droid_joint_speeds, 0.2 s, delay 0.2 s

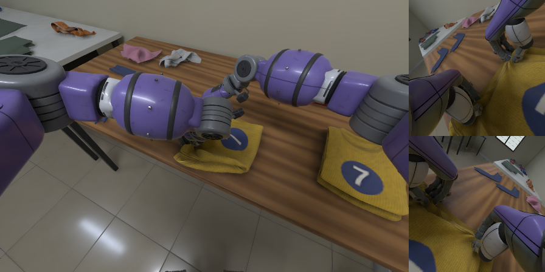R joints 111 26 -92 70 102 -50 -35, 607 -28 17, -1 -4 -100, 32 95 -4, 0, tips 16 45 119, 17 60 124, 4 60 123, -13 58 122. L joints 116 18 -104 108 55 -101 135, 484 33 16, -3 -3 -100, -74 -67 5, 0, tips 17 -46 119, 20 -62 124, 4 -60 123, -13 -59 122. Torso joints 344. Base. Head 0 52. Camera 184 0 437, 62 0 -78, 0 -100 0

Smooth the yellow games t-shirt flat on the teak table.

[0.00, 0.03, 0.01, 0.02, 0.01, -0.02, -0.01, 1.00, 0.000, 0.010, -0.007, -0.001, -0.007, -0.001, -0.001, -0.008, -0.002, 0.000, -0.005, -0.001, -0.01, -0.03, 0.01, 0.00, 0.01, -0.02, 0.02, 1.00, 0.001, -0.016, -0.012, -0.003, 0.010, -0.004, -0.001, 0.009, -0.001, 0.000, 0.006, 0.000, 0.000, 0.000, 0.000, 0.00, 0.00, 0.00]
